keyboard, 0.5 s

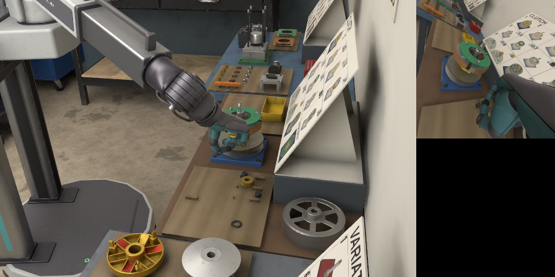R 30 575 931, 3 100 1, 84 -3 55, 0, tips 18 35 104, 19 60 104, 7 32 76, -8 29 69, -17 30 59. Base. Camera 660, -2 50 87, 100 4 0

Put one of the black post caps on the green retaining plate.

> d60 r42 w105 q15 middle 0 1 -4 ring 0 0 -4 little 0 1 -1
